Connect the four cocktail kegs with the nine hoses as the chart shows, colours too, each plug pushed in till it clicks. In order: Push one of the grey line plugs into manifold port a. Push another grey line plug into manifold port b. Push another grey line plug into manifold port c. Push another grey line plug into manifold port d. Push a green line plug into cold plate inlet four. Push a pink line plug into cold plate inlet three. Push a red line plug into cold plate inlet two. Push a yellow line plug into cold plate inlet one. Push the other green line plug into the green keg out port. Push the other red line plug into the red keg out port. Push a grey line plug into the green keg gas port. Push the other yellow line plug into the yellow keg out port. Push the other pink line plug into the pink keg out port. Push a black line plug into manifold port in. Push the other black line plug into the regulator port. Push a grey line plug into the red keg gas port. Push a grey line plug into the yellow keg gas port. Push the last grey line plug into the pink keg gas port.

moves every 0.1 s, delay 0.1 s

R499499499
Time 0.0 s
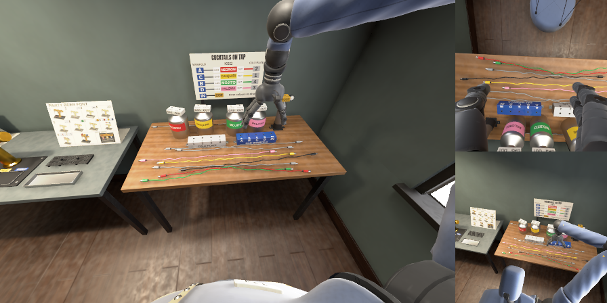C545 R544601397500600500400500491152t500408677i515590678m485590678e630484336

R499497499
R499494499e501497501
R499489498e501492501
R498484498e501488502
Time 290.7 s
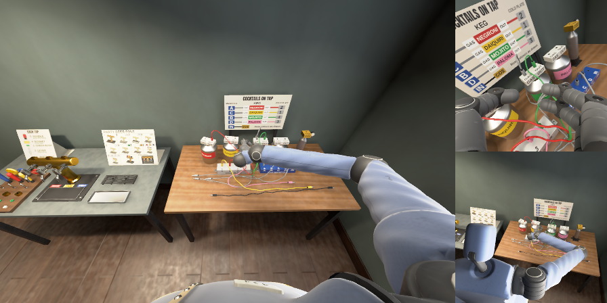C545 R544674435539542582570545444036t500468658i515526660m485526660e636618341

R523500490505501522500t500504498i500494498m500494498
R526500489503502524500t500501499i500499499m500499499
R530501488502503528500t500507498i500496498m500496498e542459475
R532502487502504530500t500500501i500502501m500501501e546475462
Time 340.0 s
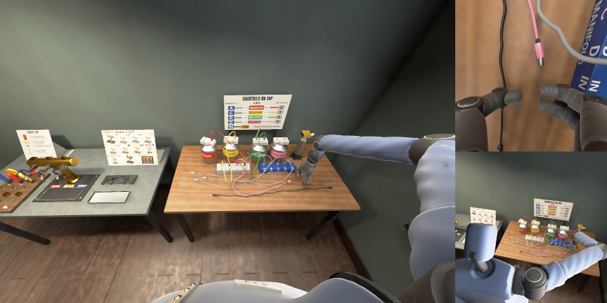C545 R636739417499600500489500599028t500474659i515524660m485524660e661586331

R478504500501495500500
R477501500501494499500
R477500499500493499500
R475499499500493500500
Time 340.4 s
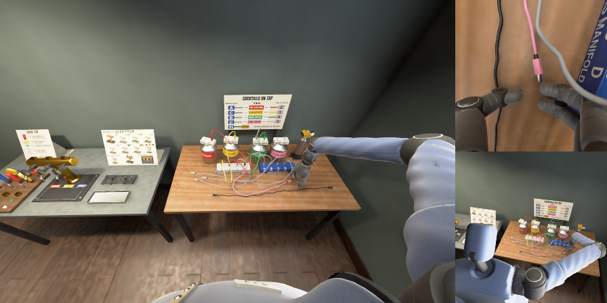C545 R628742417500600500483500599028t500474659i515524660m485524660e658587335

R475498499500493500500
R477498499500494500500e489501510
R478498498500495500500
R481498498500496500500
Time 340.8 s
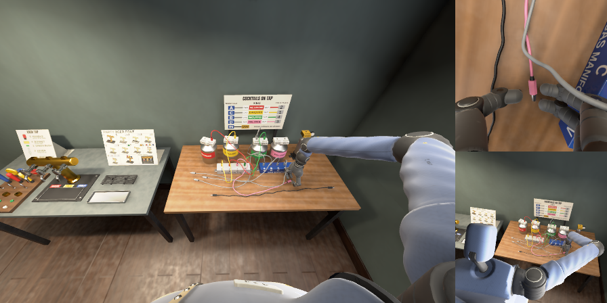C545 R618742417500600500473500596028t500474659i515524660m485524660e654588338

R489498498
hold
hold
hold
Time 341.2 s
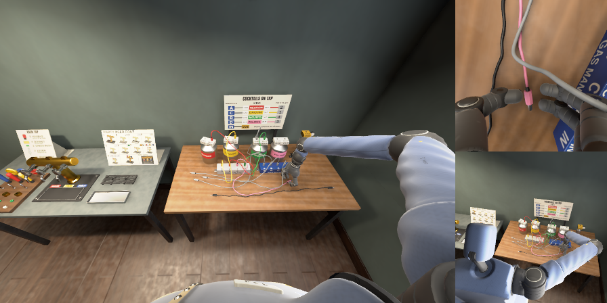C545 R613742417500600500470500595028t500474659i515524660m485524660e653588339

hold
R499504498500495499500
R499509497500492499500
R499510496500491499500
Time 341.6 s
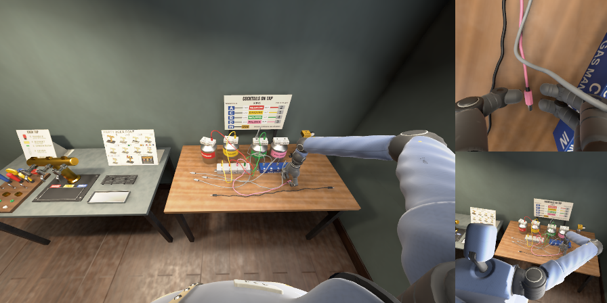C545 R613743417500600500469500595028t500474659i515524660m485524660e652588340

R499508496501492500500
R499504498
hold
R499500499
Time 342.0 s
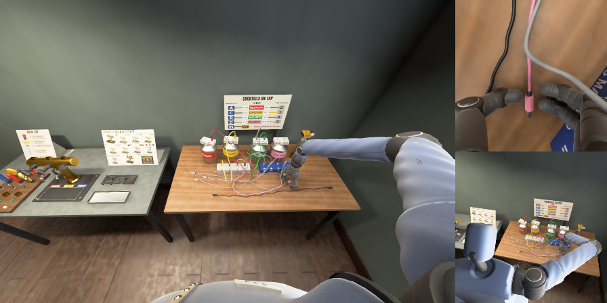C545 R613747416500600500458500591027t500474658i515524660m485524660e652590340

hold
hold
Rt500502500i500497500m500497500
Rt500504500i500495500m500495500
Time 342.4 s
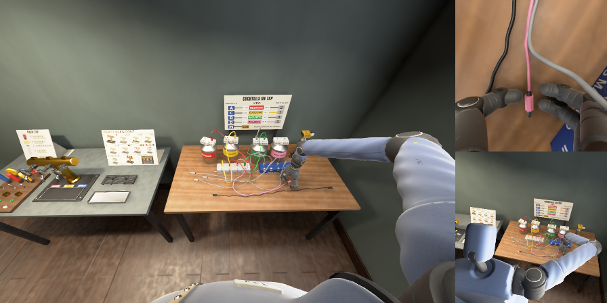C545 R613747416500600500458499591027t500474658i515524660m485524660e652590340

hold
Rt500504500i500495500m500495500
Ri500495500m500495500
Rt500503500
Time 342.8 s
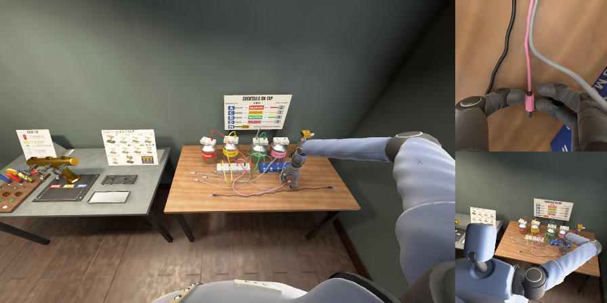C545 R613747416500600500458499591018t500478658i515519660m485519660e652590340

Rt500503501i500496501m500496501
Rt500499501i500496501m500499501
Ri500495500m500501500
R499500498i500495500
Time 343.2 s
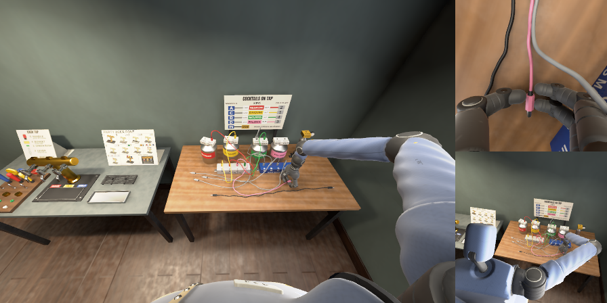C545 R613747416500600501458499591012t500480658i515514660m485516660e652590340

Ri500495500
Ri500495500
Ri500495500
Ri500495500
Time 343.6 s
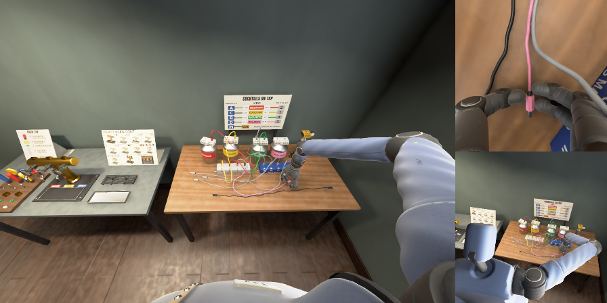C545 R613747416500600501458499591011t500479658i515509660m485517660e652590340

Ri500495500
Rt500504499i500498499m500498499
Rt500511496i500494496m500493497
Rt500517492i500490493m500488494
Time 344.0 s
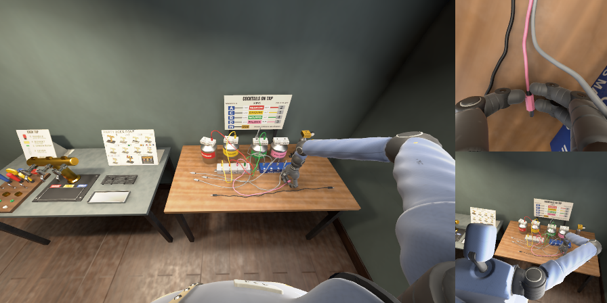C545 R613747416499600500458499591011t500479658i515506660m485517660e652590340

R499499499t500518490i500487492m500487493
R499494499m500487494
R499488499t500516491m500487494
R499481499t500513493i500489494m500489495
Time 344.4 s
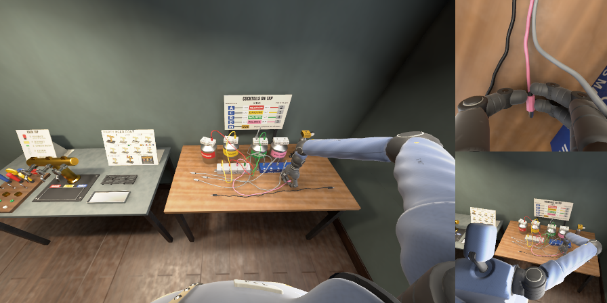C545 R613747415500600500458499591006t500483658i515507660m485516659e652589340

R499478499t500511494i500490495m500490496e502489502
R499484499
Rt500512494
R499498499
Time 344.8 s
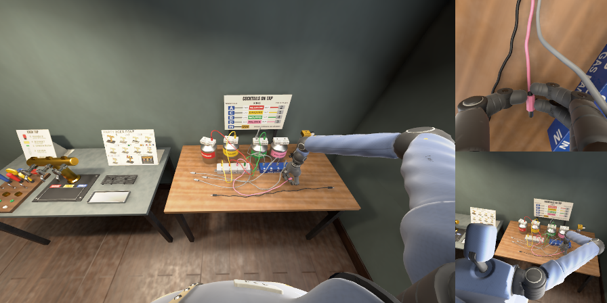C545 R613739416500600501458499591007t500482658i515507660m485516660e654584339

hold
R499498499
hold
hold
R505491487
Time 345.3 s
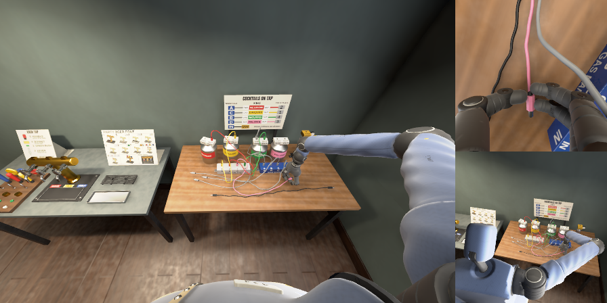C545 R613739415500600501458499591007t500482658i515507660m485516660e654584339

R512484476
R516477472503502501500
R515472474506505504500t500513493i500488494m500489495
R514470480508507508500
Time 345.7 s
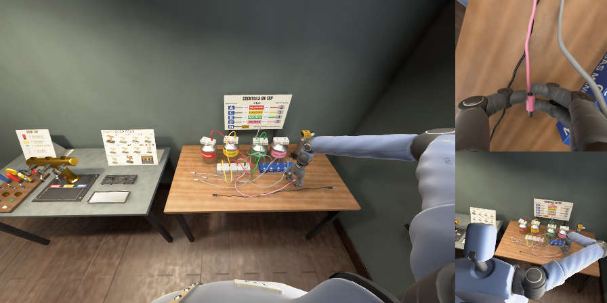C545 R617735409500600501458499591007t500482658i515507660m485516660e664580330

R510472488509508511500t500515492i500487493m500488494e534489455
R508474498507509513500t500516491i500486491m500486493e527490461
R506475507505508516500t500517490i500485491e520495468
R505478513503507517500e513499478
